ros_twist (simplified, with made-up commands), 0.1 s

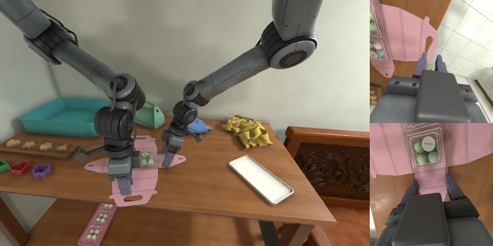R 325 -42 17, -11 33 -94, 95 31 0, 69. L 119 17 71, 0 0 -100, -95 -30 0, 25. Base. Camera -198 -188 474, 87 12 -48, 16 -99 4

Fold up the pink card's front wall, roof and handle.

right_twist: {linear: {x: 0.001, y: 0.001, z: -0.011}, angular: {x: 0.00, y: 0.00, z: 0.00}}
right_gripper: {position: 0.066}
left_twist: {linear: {x: -0.009, y: -0.013, z: -0.059}, angular: {x: 0.00, y: 0.00, z: 0.00}}
left_gripper: {position: 0.025}
cmd_vel: {linear: {x: 0.000, y: 0.000}, angular: {z: 0.00}}
